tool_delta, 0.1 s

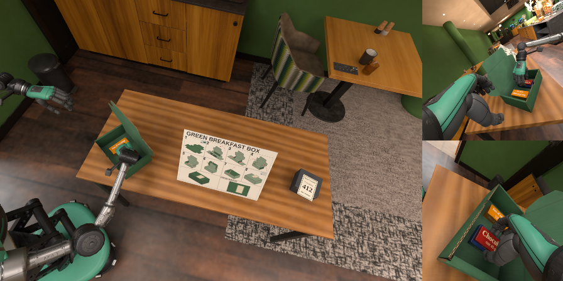R -336 1027 446, 11 99 10, -70 1 71, 43, tips 15 17 125, 20 75 125, 4 75 126, -13 70 121, -28 72 110. L -596 824 582, 43 90 -12, -90 42 -5, 60, tips 15 -9 125, 21 -84 126, 4 -84 125, -12 -84 122, -27 -87 109. Base. Camera 1065, 8 87 48, 100 -9 0

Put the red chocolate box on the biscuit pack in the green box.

R500500501500500500511t500495500i500506500m500506500r500514500l500512499 L500500500t500500500i500500500m500499500r500500500 B500500500
